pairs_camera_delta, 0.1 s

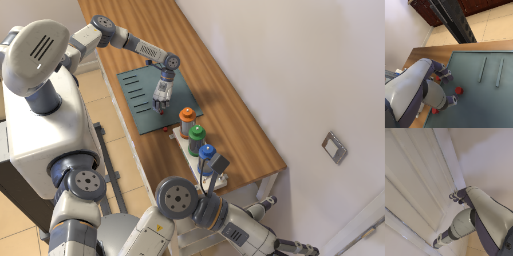R 180 180 616, 81 2 58, 43 66 -62, 96, tips 15 -12 123, 21 106 124, 4 106 125, -13 107 122, -28 104 102. L -148 -105 1569, 0 59 81, 37 -75 55, 34, tips 15 -23 124, 23 -71 125, 6 -71 125, -10 -40 66, -22 -39 60. Base. Camera 1269, 1 -59 -81

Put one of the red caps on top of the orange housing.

R: position x=+0 y=+0 z=+0 | L: position x=+0 y=+5 z=+6 rotation rx=+0.0 ry=+0.0 rz=+0.1 grip=+1 thumb thumb_x=-1 thumb_y=+0 thumb_z=+0 index index_x=+0 index_y=+0 index_z=+0 middle middle_x=+0 middle_y=+0 middle_z=+0 ring ring_x=+0 ring_y=+0 ring_z=-1 little little_x=+0 little_y=+0 little_z=-1
